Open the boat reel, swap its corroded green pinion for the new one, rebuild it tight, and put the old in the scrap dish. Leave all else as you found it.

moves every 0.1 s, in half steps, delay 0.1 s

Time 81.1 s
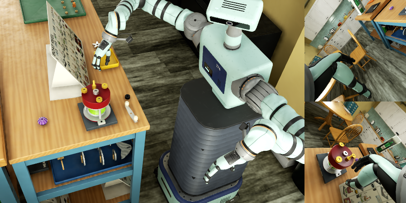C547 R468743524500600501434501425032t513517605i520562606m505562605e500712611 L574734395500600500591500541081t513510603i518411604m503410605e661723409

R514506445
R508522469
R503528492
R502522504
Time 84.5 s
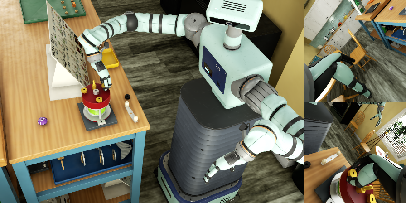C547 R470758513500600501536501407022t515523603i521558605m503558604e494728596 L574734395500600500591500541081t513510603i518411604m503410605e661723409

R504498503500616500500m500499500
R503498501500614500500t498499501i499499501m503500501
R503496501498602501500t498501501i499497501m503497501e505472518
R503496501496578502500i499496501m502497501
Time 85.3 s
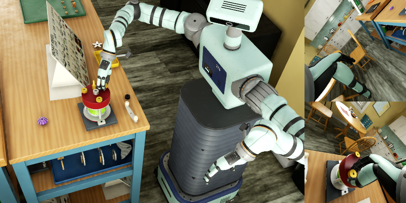C547 R471758513501600501479501402018t514526603i520556605m505557604e497723605 L574734395500600500591500541081t513510603i518411604m503410605e661723409

R499496503498386501500t504536481i497479492m499481491
R500496500498384501500t502527487i498483494m500485494
R500496500500394500500t500509497i499495498m501496498
R500496500500420500500t500499500i500501500m501502500
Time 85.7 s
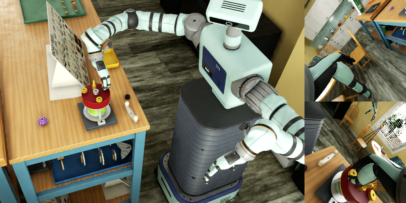C547 R470758513501600500559500419016t514527604i521555605m504555605e493727590 L574734395500600500591500541081t513510603i518411604m503410605e661723409

R503496501501486502500t500498500i499502500m501503500
R504496503503554501500t499498500i500502500
R503498505503594501500m500502500
R503498505500612500500m499500500
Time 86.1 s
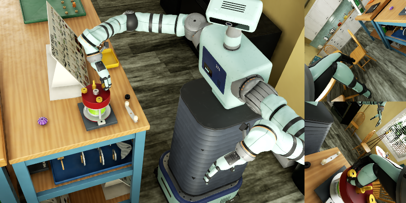C547 R470758513500600501546501411022t514524604i520558605m505558605e493727591 L574734395500600500591500541081t513510603i518411604m503410605e661723409

R502498504498616501500m500499500
R504498503498614501500t499501500i500498500
R504496500498604501500t500505499i499497499m501498499
R503496501498578501500t502521493i498489497m500491497
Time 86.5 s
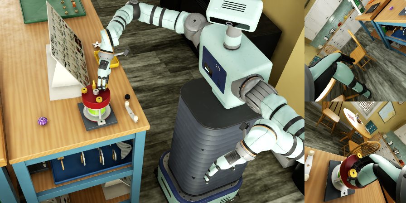C547 R471758513500600501454501411021t513524604i520557605m505557604e497720606 L574734395500600500591500541081t513510603i518411604m503410605e661723409

R501496502498512501500t505534483i498482494m500484493
R499496503500446500500t506537479i498481493m499483492
R499496503500408500500t506537479i498481493m499483492
R500496500500390500500t505535481
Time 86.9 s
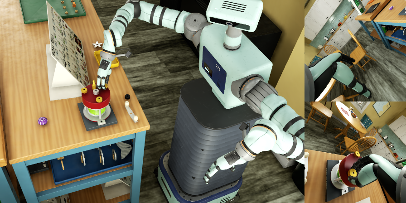C547 R470758514500600501478501402015t513528603i521556605m504555604e497722605 L574734395500600500591500541081t513510603i518411604m503410605e661723409

R500496500500384500500t505531484i496482494m500486494
R502496499499384498500t503523490i497487496m500490496
R503496501500396500500t501508497i499496499m500497499
R503496501498420501500t499500500i501500500m500501500
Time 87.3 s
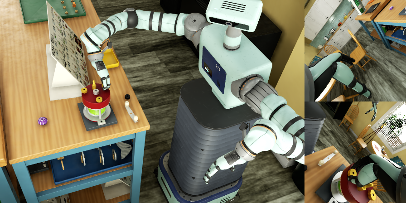C547 R470758513501600500552500414016t513527604i520556605m504555604e494726595 L574734395500600500591500541081t513510603i518411604m503410605e661723409

R504496503501486502500t500499500i501501500m500501500
R505498504503554501500t499499500i501502500m500502500
R505498504501594502500t500500499i501503500m500503500
R503498505501612502500i500501500
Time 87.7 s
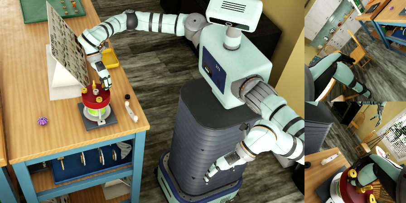C547 R470758513500600501537501407022t512524604i521558605m504557604e494726596 L574734395500600500591500541081t513510603i518411604m503410605e661723409

R502498504500616500500i500499500
R503498501498614501500t500500501i498497500m501499501
R502496499498604501500i499496500m501497501
R503496501496580502500
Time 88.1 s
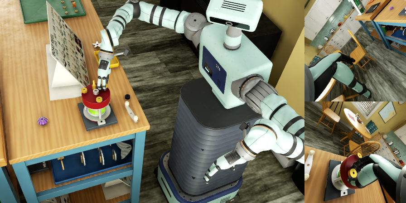C547 R471758513500600501454501411021t512524604i520557605m505558605e497718606 L574734395500600500591500541081t513510603i518411604m503410605e661723409

R501496502498514501500t501505499i499497499m500498499
R500496504499446498500t502521492i498490497m500491496e499524498
R500498504499406498500t504531486i497485495m500486494
R499498503500390500500t503531485i498484494m500486494
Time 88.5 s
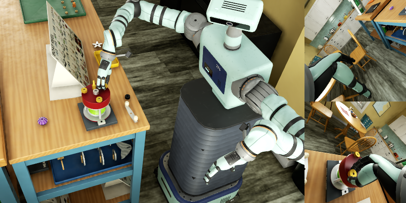C547 R471758513500600501478501402016t514527603i520556605m505556604e497721605 L574734395500600500591500541081t513510603i518411604m503410605e661723409

R499496503500384500500t503530485i498483494m499485493
R500496500499384498500t501522490i498487496m499488495
R502496499497396499500t501507498i498496499m500496499
R502496499498414501500t500499500i499501500m501501500
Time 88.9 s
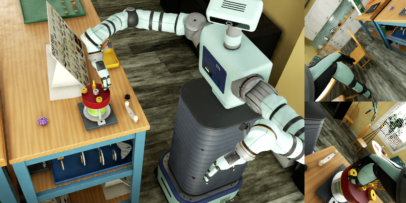C547 R470758513501600500552500414015t514527603i521555605m504555604e494725595 L574734395500600500591500541081t513510603i518411604m503410605e661723409

R503496501501450502500t500499500i500502500m501502500
Rt500499500i500502500m501502500
R502496504500498500500m500502500
hold
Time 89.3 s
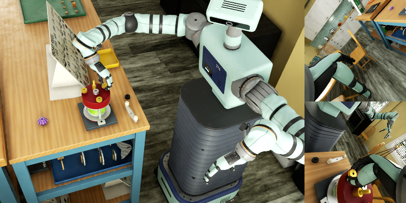C547 R470758513500600500575500434021t515524604i520558605m505558604e492725584 L574734395500600500591500541081t513510603i518411604m503410605e661723409

Rt499500499m500499500
R501498502501506502500m500499500
R501498502503536501500
R502498504502572499500t499501500
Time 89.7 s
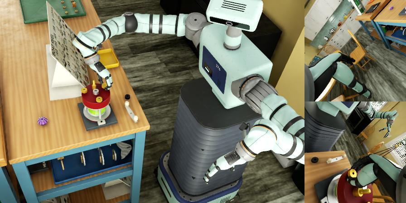C547 R470758513500600501567501426022t514524603i520558605m505558604e493725587 L574734395500600500591500541081t513510603i518411604m503410605e661723409

R503496505498596501500i500499500
R503496505498610501500
R505496504498616501500
R504496500498614501500t500500501i500501500m500501501
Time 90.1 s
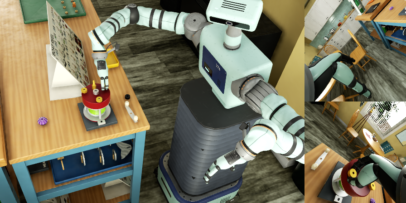C547 R470758514500600502504502400021t513524603i520558605m505558605e495724600 L574734395500600500591500541081t513510603i518411604m503410605e661723409

R502496499498602501500t500502500i499498500m500498500
R501498502498578501500t501513496i499492498m500493498
R501498502497514499500t503523491i498487496m500489495
R501498502499448498500t503525490i499488496m500489496
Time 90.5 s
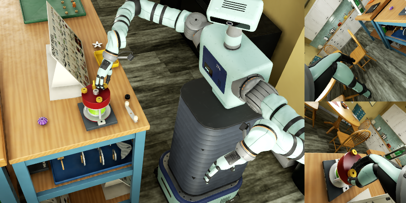C547 R471758513500600500447500415018t512526603i520556605m505555604e497717606 L574734395500600500591500541081t513510603i518411604m503410605e661723409

R501496502500408500500t504525490i498487496
R501496502500388500500
R501496502500384500500m499490496
R503496501497384499500t502517493i499489497m499492497
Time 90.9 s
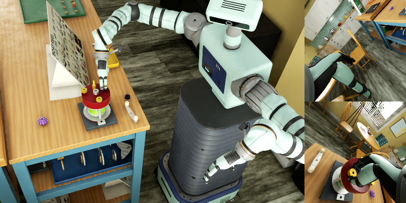C547 R470758514500600501522501402016t513527603i519557605m505555604e495723599 L574734395500600500591500541081t513510603i518411604m503410605e661723409

R504496500497396499500t500506498i500496499m500497499
R504496500498420501500t500499500i501500500m501501500
R504496503501486502500t500499500i500502500m501502500
R505496504503554501500t500499500i500502500m501502500
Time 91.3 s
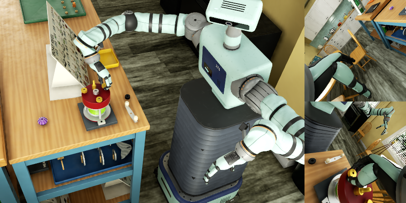C547 R470758513500600500566500425020t513524604i520557605m505556604e493725588 L574734395500600500591500541081t513510603i518411604m503410605e661723409

R505498506503594501500i500502500m500502500
R503498505501612502500i500501500
R502498504498616501500i500499500
R503498501498614501500t500500501m500501501
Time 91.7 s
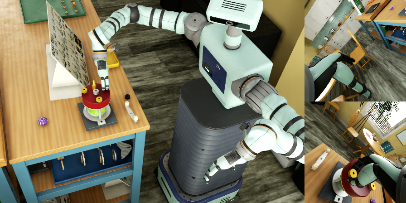C547 R470758514500600501493501400022t512524604i520559605m505558604e496721604 L574734395500600500591500541081t513510603i518411604m503410605e661723409

R502496499498604501500i500496500
R502494499496580502500t501503500i500499500m500499500
R503496501498514501500t502514496i499494499m500493498
R502498504499446498500t503523491i498490497m499488496
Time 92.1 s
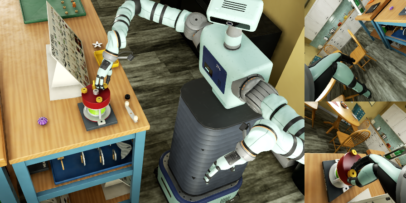C547 R471758513500600501446501416020t512525604i520557605m505557605e497715606 L574734395500600500591500541081t513510603i518411604m503410605e661723409

R500498504499406498500t503525489i498488496m499489495
R499496503500390500500t502525489i498486495m499488495
R498496501500384500500
R500496500497384499500t501518493i499489497m500491497
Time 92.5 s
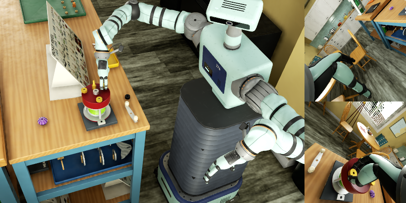C547 R470758514500600501522501403016t514528604i519557605m504555604e495722600 L574734395500600500591500541081t513510603i518411604m503410605e661723409

R500496500497396499500t500506498i500496499m501497499
R502496499500420500500t500499500i500501500m500501500
R503496501500486500500i500502500m500502500
R504496503502554499500t499499500i500502500m500502500
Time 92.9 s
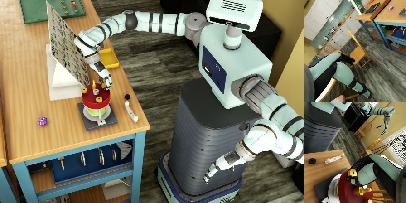C547 R470758513500600500566500425020t515525604i520558605m504556604e493724588 L574734395500600500591500541081t513510603i518411604m503410605e661723409

R503496505503594501500m500502500
R503498505501610502500t500501499m501500500
R504498503498616501500i500499500m500499500
R504496500498616501500t500498500i500498500m501499501
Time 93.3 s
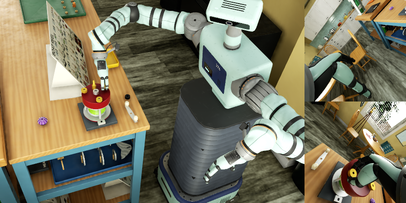C547 R470758514500600501493501400021t513525603i520559605m505558604e496720604 L574734395500600500591500541081t513510603i518411604m503410605e661723409

R504496500498604501500t500502500i500499500m501500500
R503496501498578501500t501513497i499494499m501495499
R501496502497512499500t502523492i499490497m500491496
R499496503499446498500t503525490i499489497m499489496
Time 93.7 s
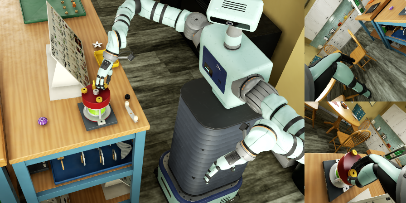C547 R471758513500600501443501418018t513526604i520556605m505557605e497714605 L574734395500600500591500541081t513510603i518411604m503410605e661723409

R497498504500408500500t503525490i499489497m499488496
R496498502500390500500t502524490
R498496501499382498500i498488497
R500496500497384499500t500518493i498491497m500491496
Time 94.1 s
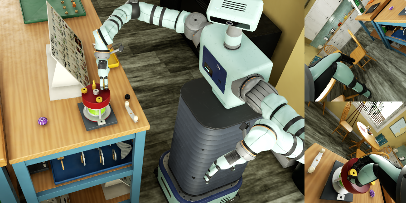C547 R470758514500600501522501402016t515528604i520556605m505556605e495721600 L574734395500600500591500541081t513510603i518411604m503410605e661723409

R500498500497394499500t500506498i500497499m500497499
R502496499497418499500t500499500i501501500m500501500
R503496501500484500500t500499500i501501500m500501500
R504498503500552500500t500499500i500502500m500502500
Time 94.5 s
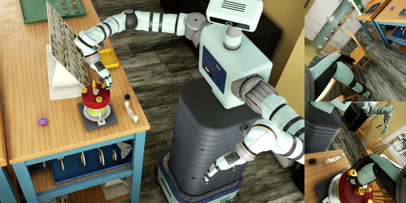C547 R470758513500600501566501424020t516525604i521557605m505557605e493723588 L574734395500600500591500541081t513510603i518411604m503410605e661723409

R503498505500592500500i500502500m500503500
R503496505498610501500t500500499m500502500
R504496503498614501500
R503496501498614501500t497500500i499501500m501498500
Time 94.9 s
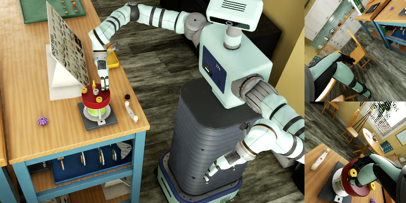C547 R470758514500600501493501400022t515525603i521559605m505559605e496719604 L574734395500600500591500541081t513510603i518411604m503410605e661723409

R502496499498602501500m501496500
R502496499497586499500t498500501
R500496500497550499500t500502500i500498500m500499500
R499496503498518501500t502514496i499492499m500495498
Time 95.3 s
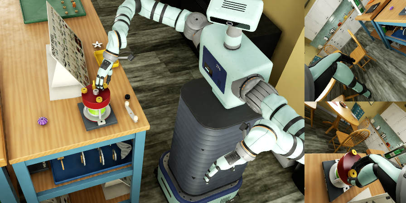C547 R471758513500600500437500422022t512524604i520560605m506557605e497712605 L574734395500600500591500541081t513510603i518411604m503410605e661723409

Rt503522491i499488497m499491496
Rt502518493i499492498m499493497
R500498500500494500500t502516494
R500498500500462500500t502517494i499492498
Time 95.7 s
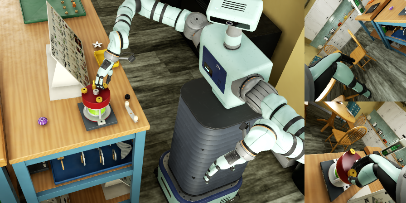C547 R471758513500600500437500422017t512526603i519556605m505555604e497712605 L574734395500600500591500541081t513510603i518411604m503410605e661723409

R500496500502428499500t503520492i499491497m500493497
R498498501502404499500t503523491i499490497m500492497
R498498501500390500500
R500496500497384499500t502524490i499487496m500490496
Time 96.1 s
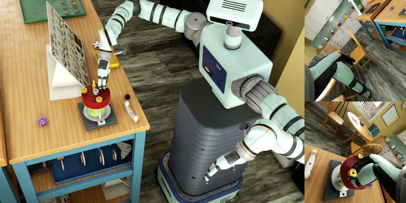C547 R470758514500600501500501400016t513527603i519557605m504555604e496719603 L574734395500600500591500541081t513510603i518411604m503410605e661723409

R502496499499386498500t501518493i499490497m500492497
R502498499499396498500t500506498i500496499m500497499
R504496500500418500500t500499500i500501500m500501500
R505496502500484500500t500499500
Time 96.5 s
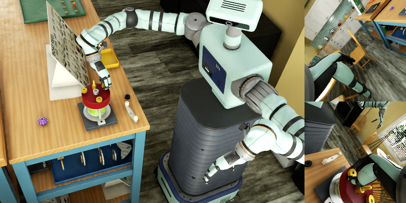C547 R470758513500600500569500428018t513525604i520557605m504555604e493723587 L574734395500600500591500541081t513510603i518411604m503410605e661723409

R504498503500554500500t500499500i500502500m500502500
R503498505501594502500e513486577
R503498505501610502500i499500500m500501500
R504496503500616500500i500498500
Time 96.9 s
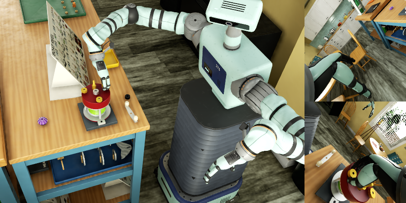C547 R470758513500600501516501401022t513524604i520559605m504557604e495720601 L574734395500600500591500541081t513510603i518411604m503410605e661723409

R503496501497616499500i500499500m501502501
R503496501498604501500t500498501i501497501
R503496501498578501500t500504499i500499500m501500500
R500496500498514501500t501515496i499494499m500494498
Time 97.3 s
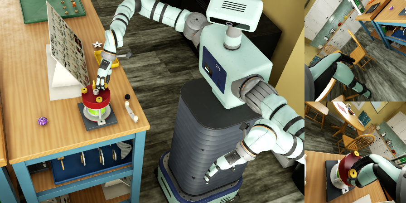C547 R471758513500600500443500418022t513523604i520557605m505559605e498711605 L574734395500600500591500541081t513510603i518411604m503410605e661723409

R501498502500446500500t503525491i498489497m499488496
R498498505499406498500i499490497
R497498504499390498500t502524490i499490496m500489496
R498496501499384498500t500522490i499489496
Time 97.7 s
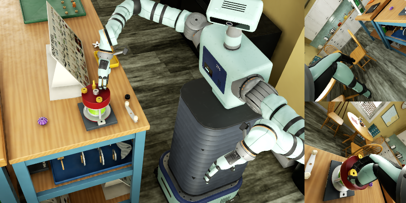C547 R470758514500600501499501400016t515528604i520556605m505556604e496717603 L574734395500600500591500541081t513510603i518411604m503410605e661723409

R499496498497384499500t499517493i499491497m500492497
R499496498497394499500t499506498i499497499m500497499
R502496499497418499500t500499500i500501500m499501500
R503496501498484501500t500499500i500502500m499501500
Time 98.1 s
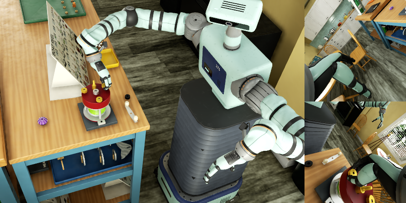C547 R470758513500600500569500427018t516526604i520557605m505557604e492722587 L574734395500600500591500541081t513510603i518411604m503410605e661723409

R503496501500552500500t500499500i500502500m500502500
R505498504500592500500t499500500m500502500
R503498505500610500500m500501500e520470578
R504496503498616501500m500499500
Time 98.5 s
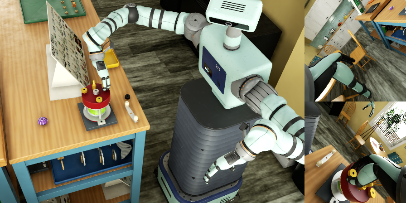C547 R470758513500600501515501401022t515524604i520559605m504559604e495719601 L574734395500600500591500541081t513510603i518411604m503410605e661723409

R504496500498614501500t498499500i500499500m501499501
R504496500497602499500i500502500m501497501
R500496500498578501500t498503499i500499500m501500500
R498496501498514501500t500514496i499495499m500495498
